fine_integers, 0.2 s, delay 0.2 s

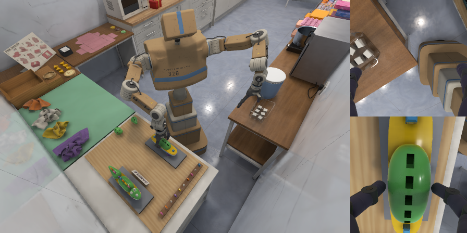R 467 -259 922, -1 0 -100, -55 84 0, 62, tips 0 -40 146, 0 39 146. L 431 359 1042, 0 0 -100, 0 -100 0, 126, tips 0 75 146, 0 -74 147. Base. Camera 1040 -281 1915, -60 13 -79, 28 96 -7
46690,-25900,92214,9006,-30035,28,6219,0,-3957,14561,0,3922,14634,43091,35906,104165,31402,-4,-33,12610,0,7456,14602,0,-7407,14654,0,0,0

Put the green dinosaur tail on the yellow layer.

46641,-25877,92838,9007,-30035,34,6614,0,-4220,14562,0,4168,14629,43098,35898,104160,31399,-5,-32,12610,0,7458,14600,0,-7410,14652,-1,-4,0
